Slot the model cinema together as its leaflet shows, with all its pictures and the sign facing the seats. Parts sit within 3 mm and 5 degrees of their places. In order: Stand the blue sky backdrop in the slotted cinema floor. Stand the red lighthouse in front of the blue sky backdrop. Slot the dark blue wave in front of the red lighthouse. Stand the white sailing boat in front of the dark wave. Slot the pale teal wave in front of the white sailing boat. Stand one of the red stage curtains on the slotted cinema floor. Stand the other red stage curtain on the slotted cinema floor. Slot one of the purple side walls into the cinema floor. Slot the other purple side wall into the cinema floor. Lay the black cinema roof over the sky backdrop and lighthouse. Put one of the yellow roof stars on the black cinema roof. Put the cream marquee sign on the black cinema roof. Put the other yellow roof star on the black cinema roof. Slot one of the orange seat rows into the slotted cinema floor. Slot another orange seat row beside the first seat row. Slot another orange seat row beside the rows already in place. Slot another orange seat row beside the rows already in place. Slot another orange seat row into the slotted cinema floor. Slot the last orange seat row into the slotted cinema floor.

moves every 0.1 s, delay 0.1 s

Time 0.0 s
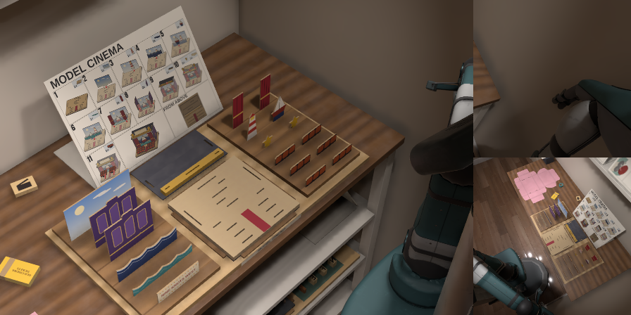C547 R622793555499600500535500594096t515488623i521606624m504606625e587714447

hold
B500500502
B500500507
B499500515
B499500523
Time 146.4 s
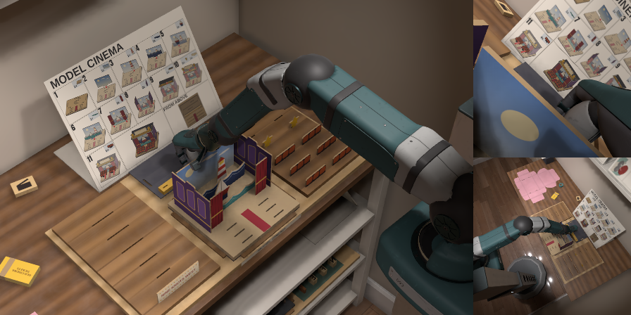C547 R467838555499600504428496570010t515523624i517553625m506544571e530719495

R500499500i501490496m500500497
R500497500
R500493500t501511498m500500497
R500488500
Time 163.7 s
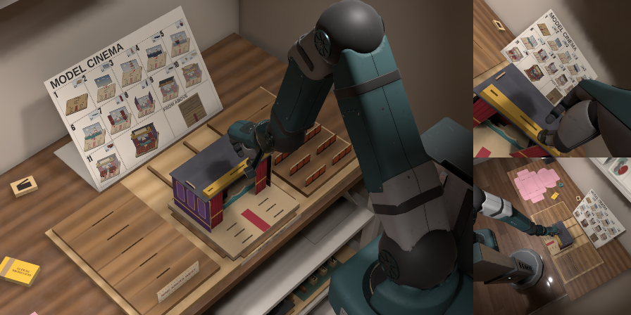C547 R499799519502598518436487576005t515532624i515562626m506543574e535669462

R470515455494498507500
R470517456494497506500
R471521457493497505500
R471524458493497505500
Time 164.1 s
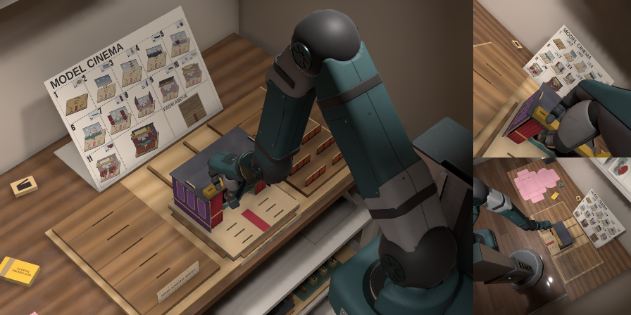C547 R487806501493599510434488575005t515532624i515562626m506543574e526673459

R472527458494497505500
R472528459494497505500
R473527459493497505500
R474526460493497504500
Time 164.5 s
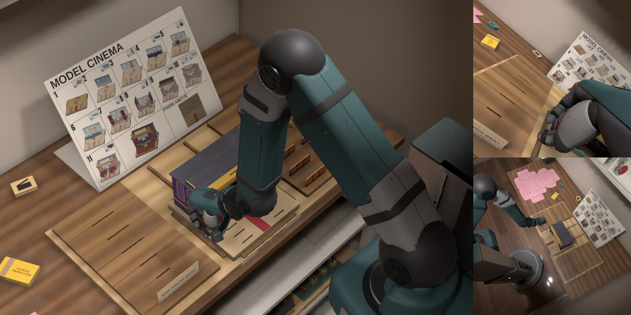C547 R476817484486599500432490573005t515532624i515562626m506543574e513682457

R477523465494497504500
R482518473496498503500
R489511482497498502500
R494504491
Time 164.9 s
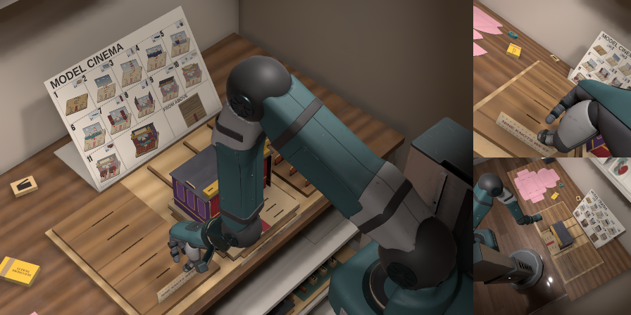C547 R468825472482598493430492571005t515532624i515562626m506543574e505688454

hold
hold
R500500500500500500500
R500503500
R500509499
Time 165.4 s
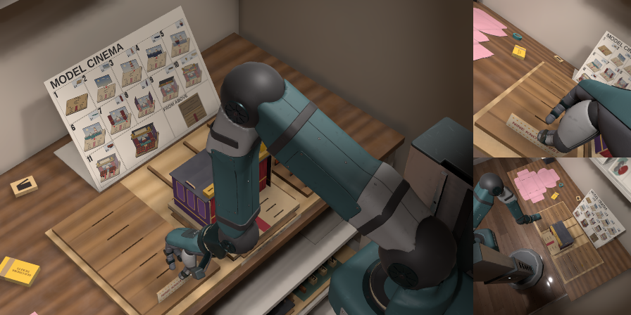C547 R467826470482598492430493571005t515532624i515562626m506543574e504689453

R500513499
R500515500
R500513500t501504500i501495500
R500510500
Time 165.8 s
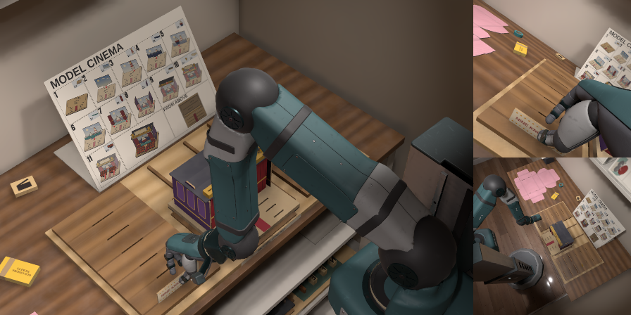C547 R466831470482598492430493571005t515532624i515562626m506543574e502694455

R500506500t500504500i500494500
Rt500504500i501494500
Ri501494500
Rt500504500
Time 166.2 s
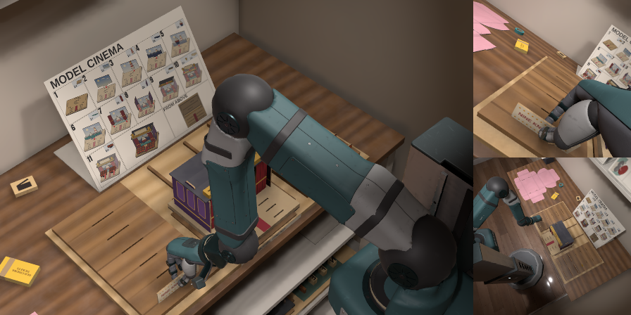C547 R466834470482598492430493571000t515537624i516555626m506543574e501697455

Rt500499500
Rt500504499i500494498
Rt501508497i501490496m500500497
R500495500t501510497
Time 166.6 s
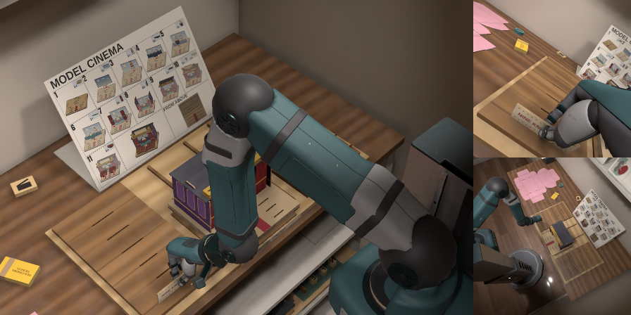C547 R466834470482598492430493571000t515537625i517552626m506543574e501697455

R500487500m500500497
R499479501m500500497
R496473504m500500497
R491466509499501499500t501508497m500500497
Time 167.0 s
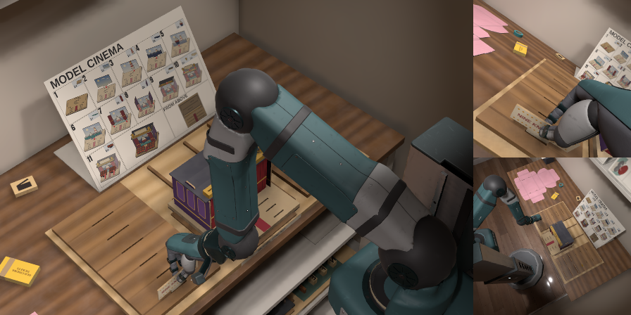C547 R466827470481598492430493571000t515538624i517552625m506543570e504689454

R486458513m500500497
R483453516m500500497
R482452517500501500500
R482452518t501508498m500500497
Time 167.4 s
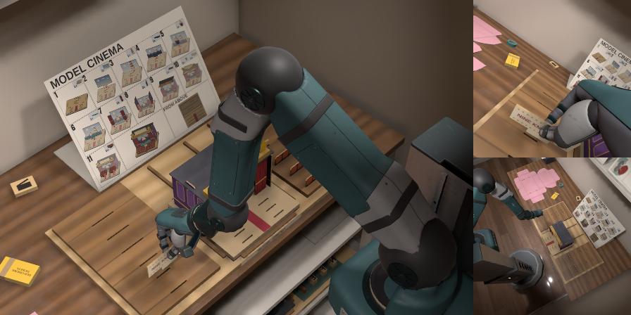C547 R461813475482598491430494572000t515538624i517552625m507543566e511678450

R482452518499501499500
R485458515
R488468511500501500500i501492498m500501499
R492480507
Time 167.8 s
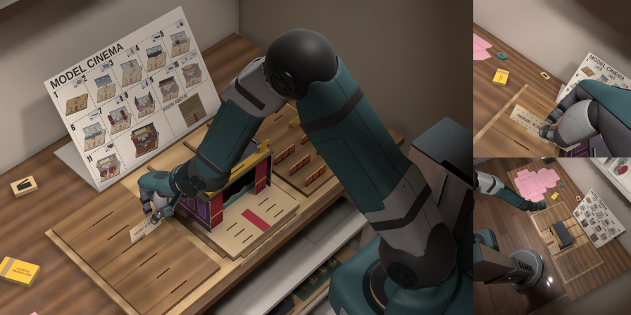C547 R454792482483598491432495573000t515538624i517552625m507544564e522666444

hold
R499498501
hold
hold
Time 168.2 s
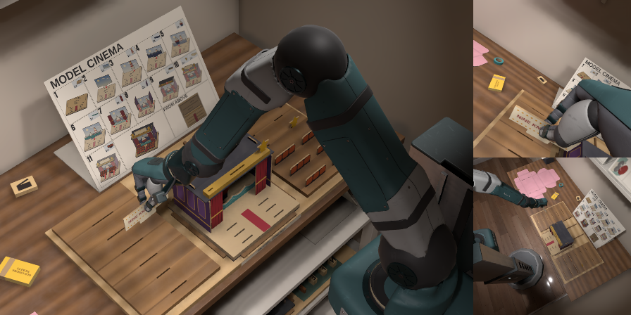C547 R452788483482598491432494573000t515538624i517552626m507544563e523665443

B497500500
B487500500
B474500500
B460500500
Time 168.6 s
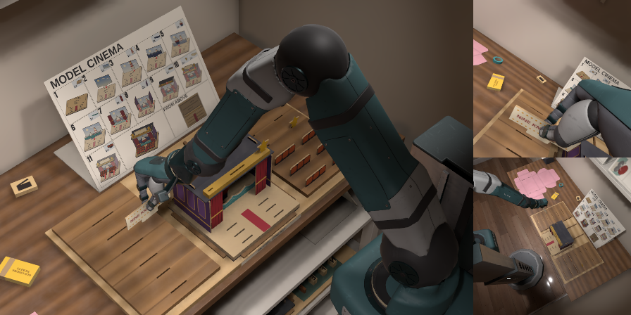C547 R454789485483598491432494573000t515538624i517552626m507544563e524665444

B448500500
B440500499
B436500499
B435500499
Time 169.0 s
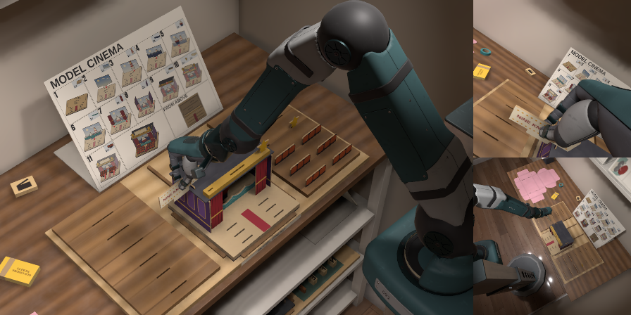C547 R471788500482598491432494573000t515538624i517552626m507544563e539665458

B438500500
B444500500
B453500500
B465500500
